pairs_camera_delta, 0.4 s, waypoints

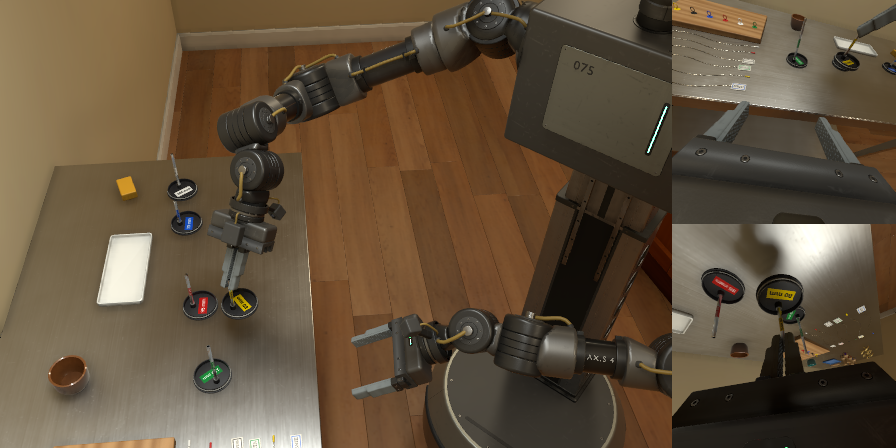R -190 104 1236, -26 95 19, 90 30 -31, 5. L 41 242 1170, -87 35 36, 1 -71 71, 93. Camera 1961, -1 -70 -71

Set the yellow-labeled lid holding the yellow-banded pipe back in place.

R: position x=-84 y=-67 z=+97 rotation rx=+0.5 ry=+14.6 rz=+14.5 grip=-5 | L: position x=-1 y=+0 z=+0 rotation rx=+0.1 ry=+0.1 rz=+0.0
